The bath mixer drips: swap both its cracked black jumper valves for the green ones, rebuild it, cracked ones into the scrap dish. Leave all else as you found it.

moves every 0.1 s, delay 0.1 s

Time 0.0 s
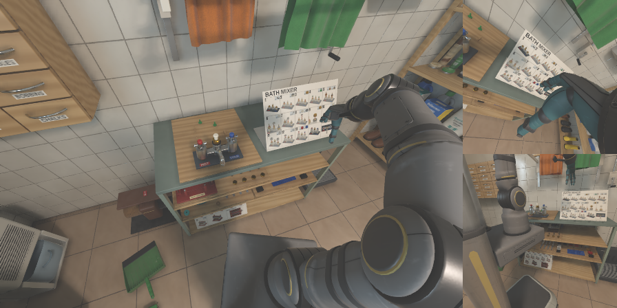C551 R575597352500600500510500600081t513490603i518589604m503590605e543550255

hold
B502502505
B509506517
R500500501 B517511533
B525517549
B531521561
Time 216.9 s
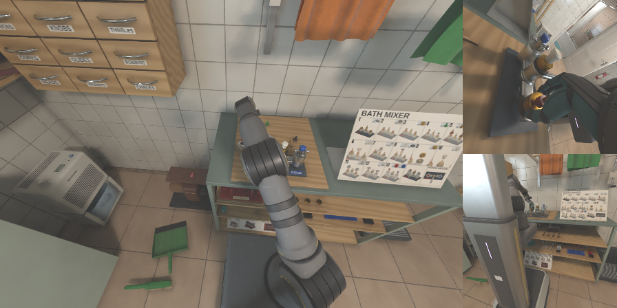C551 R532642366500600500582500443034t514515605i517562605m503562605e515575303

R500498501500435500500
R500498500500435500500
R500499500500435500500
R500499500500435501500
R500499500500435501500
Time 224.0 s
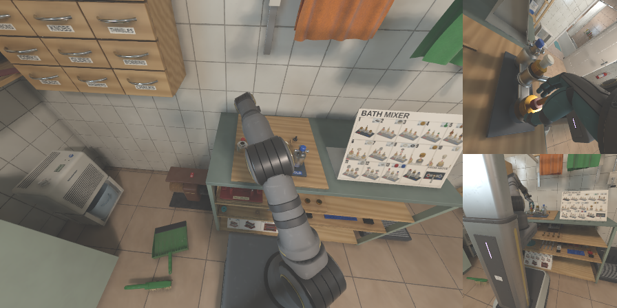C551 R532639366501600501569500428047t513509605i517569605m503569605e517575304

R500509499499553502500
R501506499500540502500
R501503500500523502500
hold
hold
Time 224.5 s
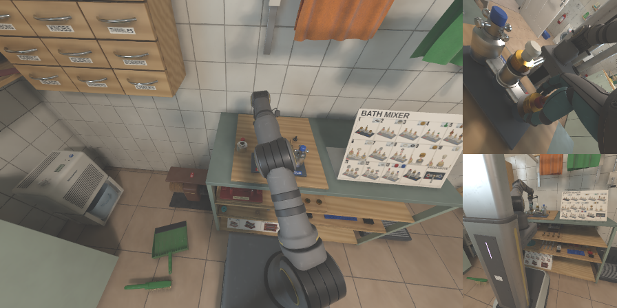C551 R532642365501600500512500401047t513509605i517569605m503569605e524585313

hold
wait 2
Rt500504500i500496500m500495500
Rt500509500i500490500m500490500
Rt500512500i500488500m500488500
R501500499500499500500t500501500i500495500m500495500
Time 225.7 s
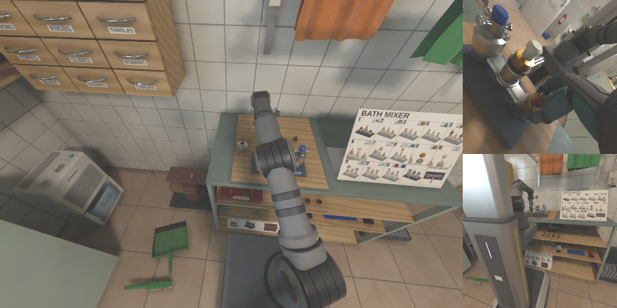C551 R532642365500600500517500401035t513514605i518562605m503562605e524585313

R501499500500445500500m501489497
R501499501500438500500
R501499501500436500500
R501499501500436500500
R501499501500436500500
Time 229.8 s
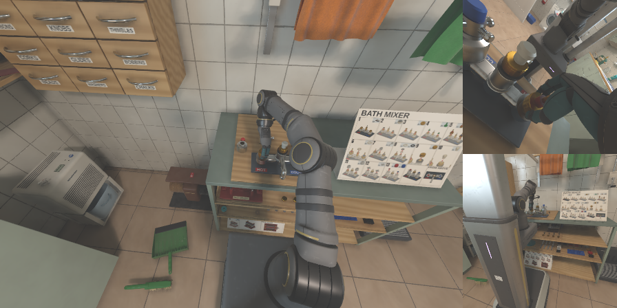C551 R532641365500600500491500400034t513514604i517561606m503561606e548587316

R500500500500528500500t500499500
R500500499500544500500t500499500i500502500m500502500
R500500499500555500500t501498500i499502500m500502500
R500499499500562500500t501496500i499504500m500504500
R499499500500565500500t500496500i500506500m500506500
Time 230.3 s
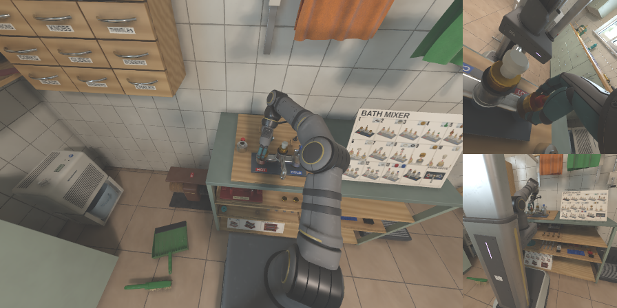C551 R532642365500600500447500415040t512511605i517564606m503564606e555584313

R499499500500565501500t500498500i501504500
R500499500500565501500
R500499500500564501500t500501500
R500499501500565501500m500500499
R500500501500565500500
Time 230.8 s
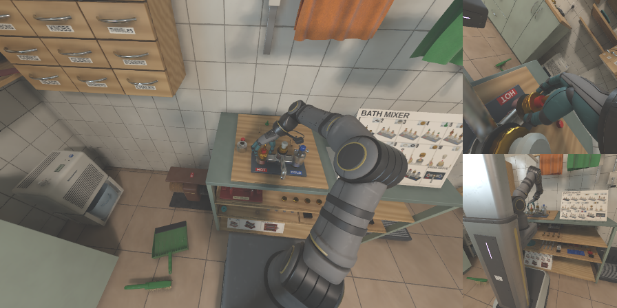C551 R531641365500600500400500498048t513509605i518569606m503570606e562567296

R501500501500565500500
R501500500500564500500
R502500500500562500500
R501500500501552499500
R501500501501541499500
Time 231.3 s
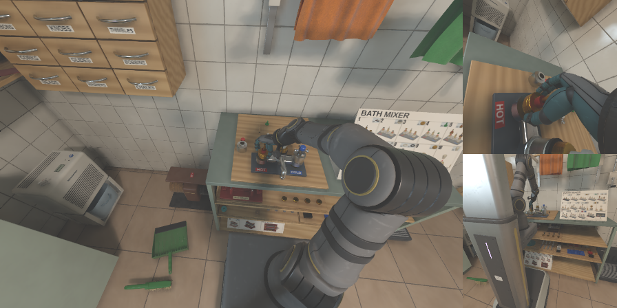C551 R531642366500600499445501583047t513509605i518569606m503569605e550554279

R500499501501534499500
R500499501500531500500
R499499500500531500500
R500500500500531500500
R501499501501532500500e479500500
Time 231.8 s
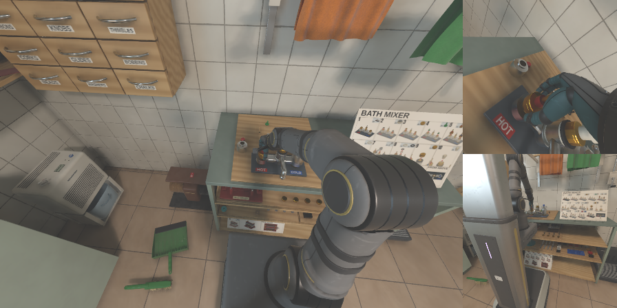C551 R531642366500600499498501600047t513509605i518569606m503569605e539552275

R502499502501533499500
R501495502501541499500
R502492502500553499500
R502488502500561499500
R502489501500564499500
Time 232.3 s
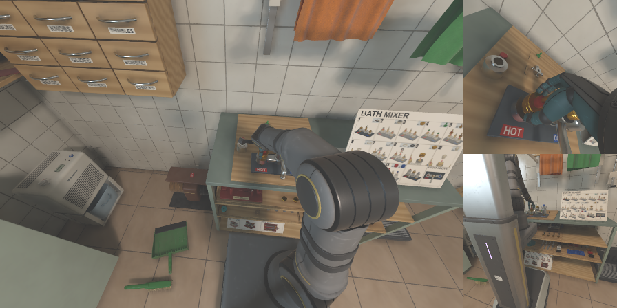C551 R532641366500600500554501584047t513509605i518569606m503569605e530553277

R501492499500565500500
R501495498500565500500
R500498498499565500500
R500501498499565500500
R500504499499565501500
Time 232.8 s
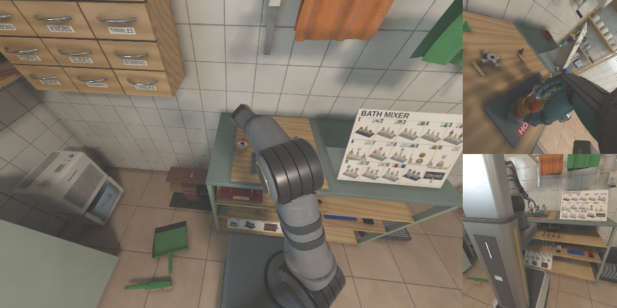C551 R533637366500600501600500500047t513509605i518569606m503569605e519562291

R500507499499564501500
R500510499499564501500
R500512498499563501500
R501511498499557502500
R501508498499548502500
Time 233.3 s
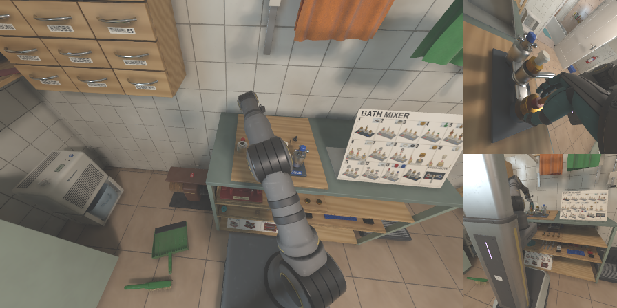C551 R532639366502600501554500416047t513509605i518569606m503569605e519580309

R501505499499532502500
hold
hold
R500500500
hold
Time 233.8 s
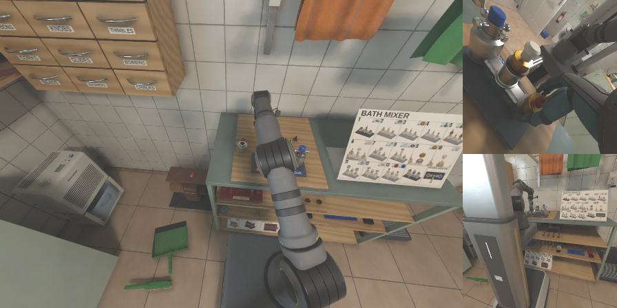C551 R532642365501600500512500401047t513509605i518569606m503569605e524585314

Rt500501500i500499500m500499501
Rt500507500i500494500m500493501
Rt500511500i500489500m500488500
Rt500511500i500488500m500488500
R501500499500499500500t500504499i500498499m500500499
Rt501514497i499493498m500498498
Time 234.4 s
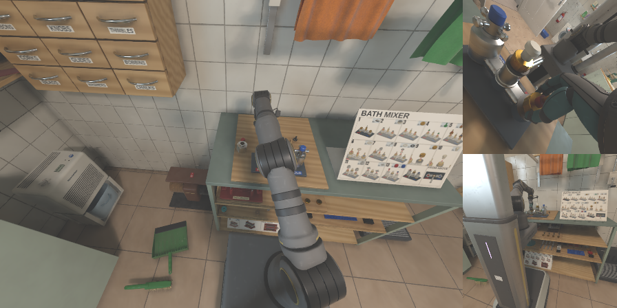C551 R532642365500600499512499401036t513514605i518562606m503562606e524585314

R500500500500498500500t502525493i499487496m500495497
R501499500500489500500t502527493i499485496m501493498
R501499500500477500500t502529491i499482495m501490497
R501499500500460501500t502528492
R501499500500447501500
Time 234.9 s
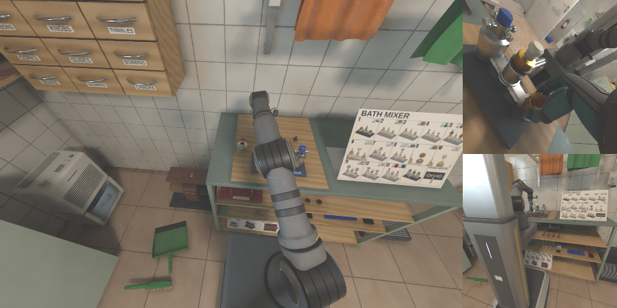C551 R532642365500600500524500403034t513515605i517561605m503562605e523585313

R500499500500439500500
R500499500500436500500
R500499501500435499500
R500499501500435500500
R500499500500435500500
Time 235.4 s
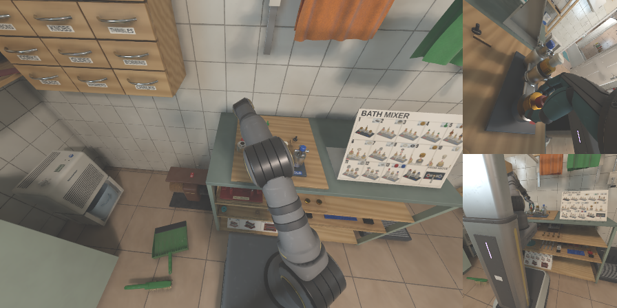C551 R532642366500600500591500458034t514515605i517561605m503561605e516571300

R500499500500435500500
R500499500500436500500t500529491i500483495m500491498
R500499500500436500500
R500499500500436500500
R500499499500436501500
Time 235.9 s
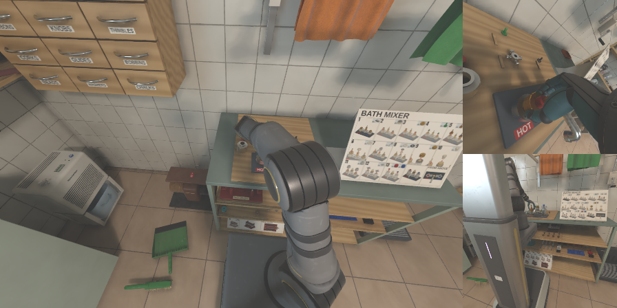C551 R532642366500600499584500554033t514515605i518561605m503561605e523557283

R500499499500444501500
R501499499501455501500
R501499500501464501500
R501499500500467501500e521499498
R502500500500468500500
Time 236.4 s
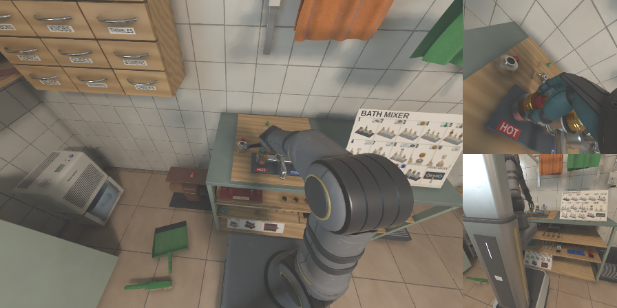C551 R531642366500600499519500598033t513516604i518561605m503562605e534552274

R502499500500468500500
R501499500500468501500
R501499501500467501500t500527492i499482495e525504509
R501499500500458502500
R501499500500447502500
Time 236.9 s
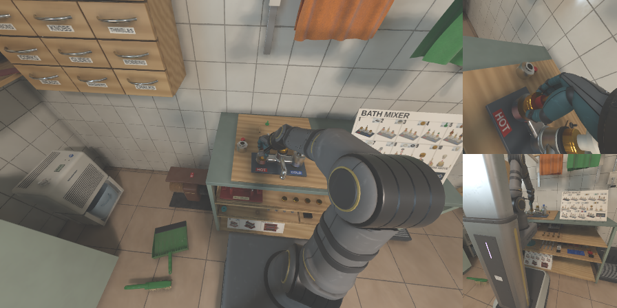C551 R531641366501600500469501595033t513516604i518562605m503562605e544552276

R501499500500438502500
R501499501500436502500
R501499501500435501500
R501499500499436501500
R501499500499436500500
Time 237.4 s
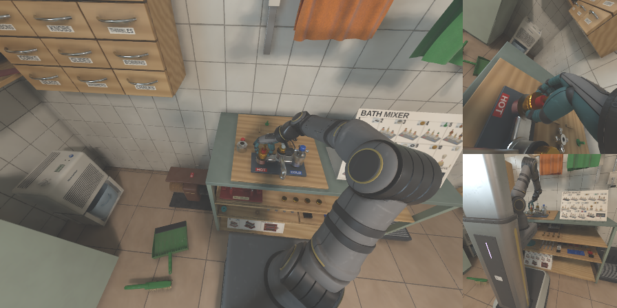C551 R531641365501600500406500535034t513515605i518561605m503562605e559561288

R501499500499436500500
R501499501499435500500
R501499501499435501500
R501499501499436500500
R501499500499437500500
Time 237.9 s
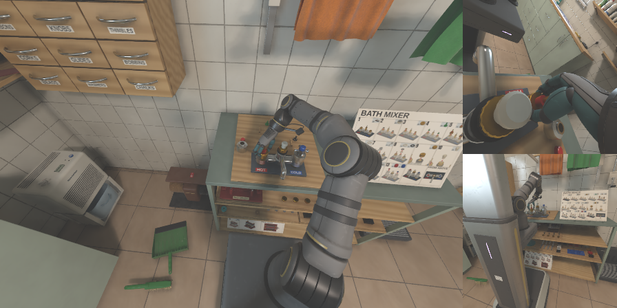C551 R532641365500600500420500440033t513515605i518561605m503562605e560578307

R500499500500444500500
R500499500499454500500
R500499500499471500500
hold
R500499499500496500500
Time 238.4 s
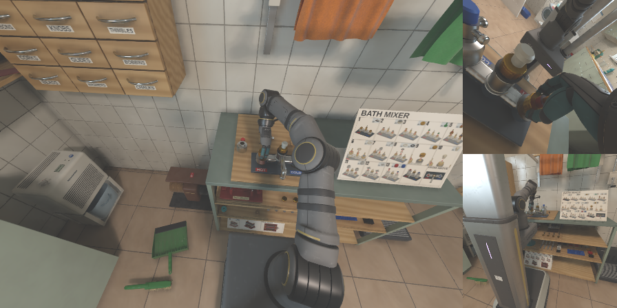C551 R532641365500600500487500401034t513515605i518561605m503562605e549588316

hold
hold
Rt499523494i500486497m501492498
R500498499500502500500t499509498i500495499m500497499
R500498499500513500500t500499500i500501500m500501500
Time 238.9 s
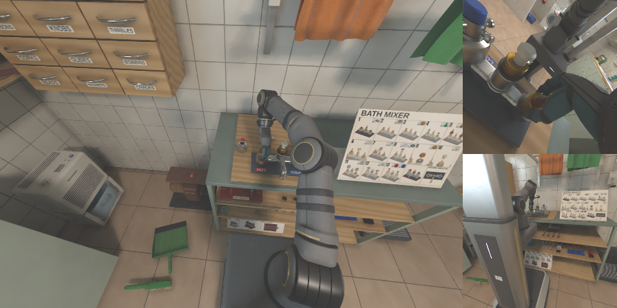C551 R532641365500600500491500400034t513515605i518561605m503562605e549587316

R500499499500528500500t500499500
R499499499500544500500t500499500i499502500m500502500
R500500500500556500500t501499500i499502500m500502500
R500499500500562500500t501496500i500505500m500505500
R500499500499564501500t501495500i500506500m500505500
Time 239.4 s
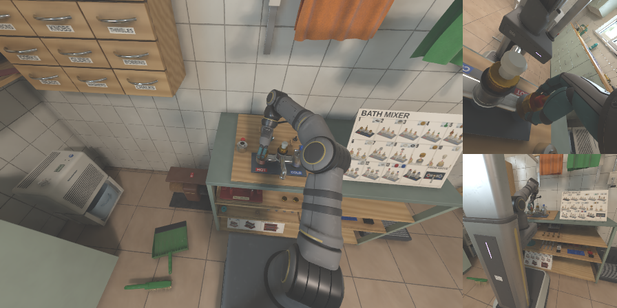C551 R532641365501600501447501415040t512512605i518564605m503564606e555584312

R500498500500565501500t500497500i500504500
R500499500500565501500t499500500
R500499500500565501500t500501500
R500499500500565501500
R501499501500565501500t500501500
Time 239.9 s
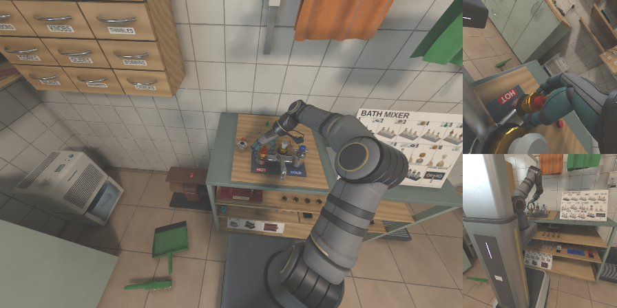C551 R531641365501600500400501498048t513509605i518569605m503569606e562567296

R501500501501564500500
R501500501501564500500
R501500501500562499500
R501500501500553500500
R501499501501542500500
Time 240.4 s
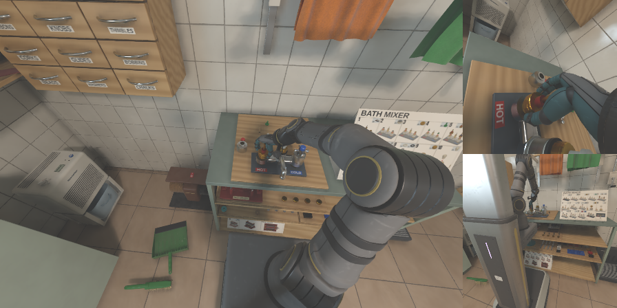C551 R531641366500600499444501583047t513509605i518569605m503569606e550554279

R501499501501534500500
R500499501501532499500
R499499501500532500500
R499499501500532500500e478499498
R501499501500533500500
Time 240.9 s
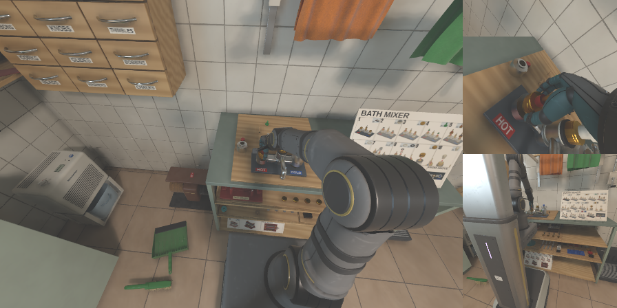C551 R531641366500600499499501600047t513509605i518569605m503569606e539552274

R501498502501535499500
R503495502500545499500
R503491502500555499500e475508514
R502488501500562499500e470512520
R501489500500564499500
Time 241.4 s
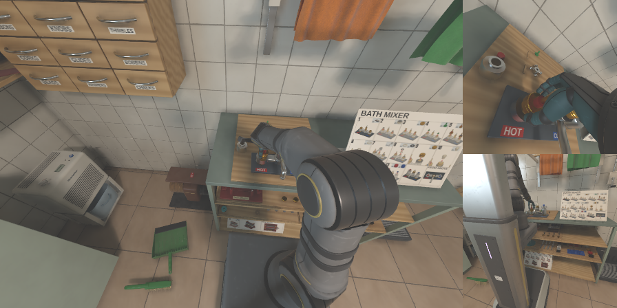C551 R532640366499600499558501582047t513509605i518569605m503569606e530553277

R501492499500565499500
R501496499500565499500
R500499499499565500500
R500501498499564501500
R500504498499564501500
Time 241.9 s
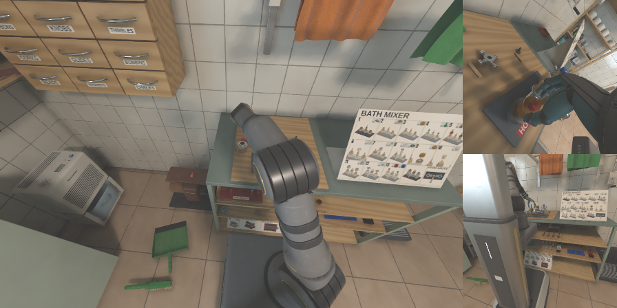C551 R533636366500600501600500496047t513509605i518569605m503569606e518563291

R500507498499564501500
R500510499499565501500
R500512499499563501500
R501510499499555501500
R501508499499544502500
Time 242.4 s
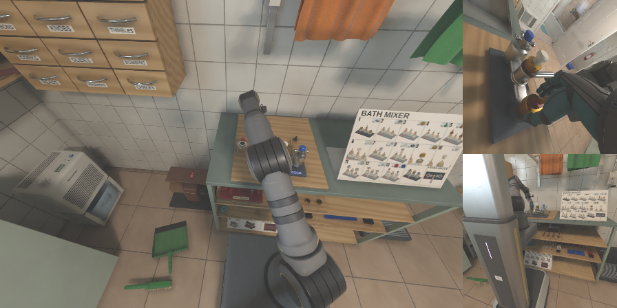C551 R532639366501600501551500414047t513509605i518569605m503569606e519580309

R500504499499528502500
hold
hold
hold
R501500500
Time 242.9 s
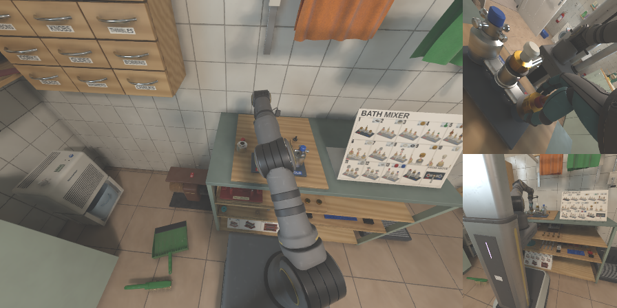C551 R532641365500600499512499401047t513509605i518569605m503569606e524585314

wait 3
R501500500
hold
hold
Rt500506500i500494500m501494500
Rt500511500i500489500m501488500
Rt500512500i500488500m500488500
R501499499500499500500t500502499i500500499m500501499
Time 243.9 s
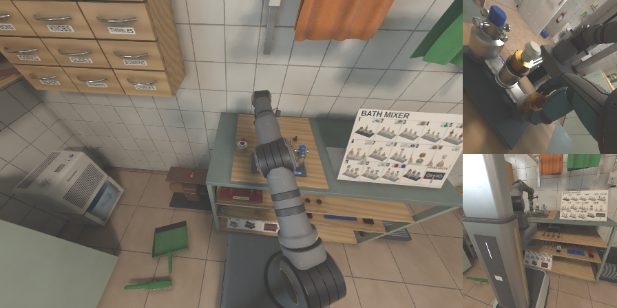C551 R532641365500600499512499401038t513513605i517564606m504564606e524586314

R501500500t501512497i500495498m500499498
R501500500501497500500t502523494i500489497m500496497
R501499500500486500500t502527493i500485497m500493498
R501499500500473500500
R501499500500456500500t502528492i499483496m501491498
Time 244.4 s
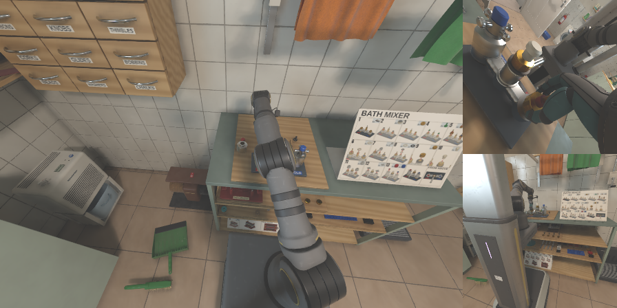C551 R532641365500600500517500402035t513515604i518562605m503562605e523585313

R502499500501444500500
R502499500500437500500
R501499501500434500500
R501499501500434499500
R501498501500433500500
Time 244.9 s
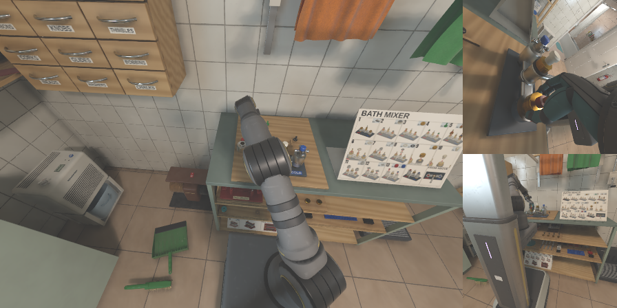C551 R533641366500600500584500446034t512514604i518561605m504562605e516574302

R501499501500434500500
R501499500500434500500
R501499500501434500500
R501499500501434500500
R501499500500435501500
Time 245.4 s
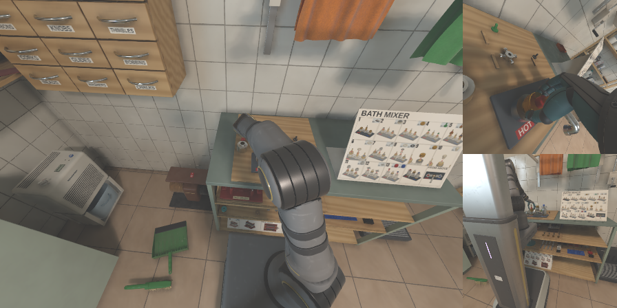C551 R532641366500600499590500544034t513514605i518561605m504561605e522558284

R500500500500437501500
R501499500500447501500
R501499499501457501500e524496492
R501499500500465500500
R501500500500468500500
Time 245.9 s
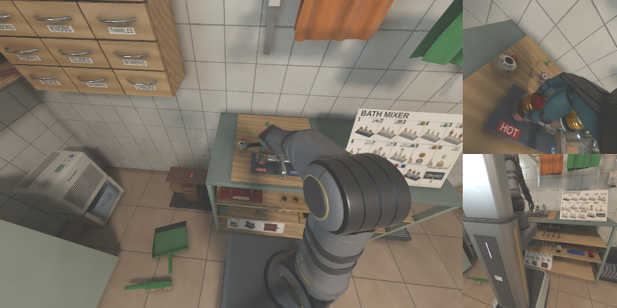C551 R531641366500600499521501598034t513515604i518562605m504562605e534552274

R501500500500468500500e522501504
R502499500500468501500
R502499500500467501500
R501499501500466502500
R501499501500458502500
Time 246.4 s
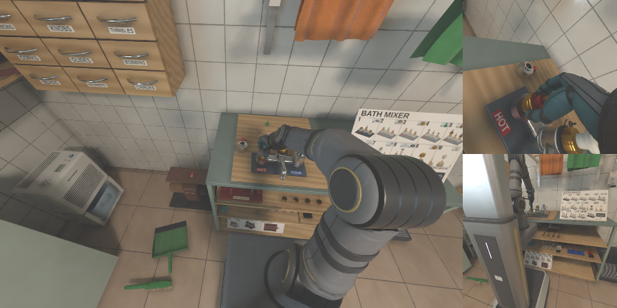C551 R532641366502600500471501596034t514516604i518562605m504562605e544552275

R501498500499447502500
R501497500499438502500
R501496500500435502500
R501496500500434501500
R501495500500435501500
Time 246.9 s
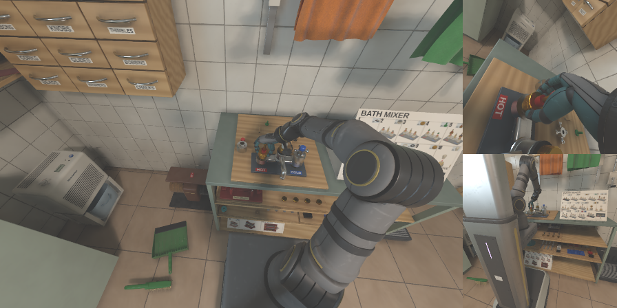C551 R531641365501600500410501544034t513515604i518562605m504562605e557559286

R501495500499442500500
R501494500499452500500
R501495499499468500500
hold
R501499500
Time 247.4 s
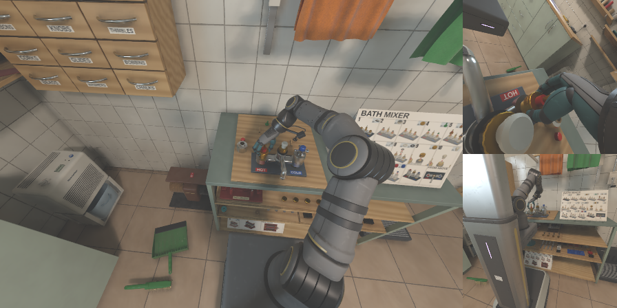C551 R532640365500600500407500464034t513515604i518562605m504562605e561573302

hold
hold
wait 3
R500498500
hold
hold
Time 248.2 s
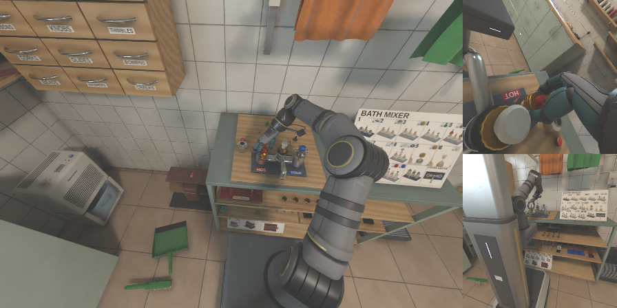C551 R532640365500600500408500460034t513515604i518562605m504562605e561574303

hold
R500492500
R500484500t501525493
R499473500500505500500
R496467500500511500500t501524494i499484496m500492498
R487472501500517500500t502523494
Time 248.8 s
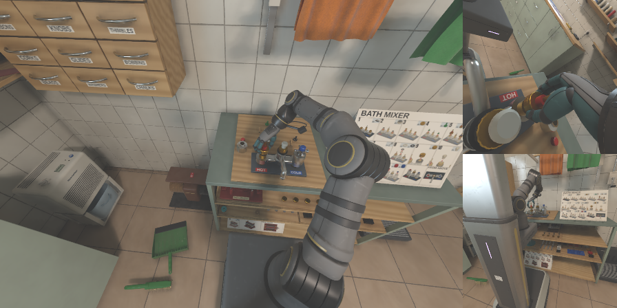C551 R531635365500600500408500461034t512515604i518562605m504562605e560572302

R477485502500522500500i500485496
R466507503500528500500
R461525504500534500500
R462539503500537501500
R467545503501537501500t502524494i499484496
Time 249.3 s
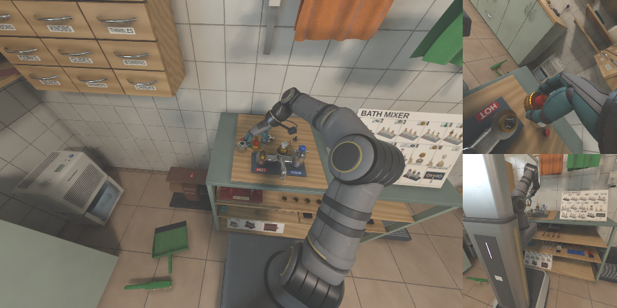C551 R520632366501600499400501497034t512515604i518562605m503562605e556565296

R475545502501534500500
R482542501501530500500
R490536501500524500500
R495530500501519500500
R498523500501512500500
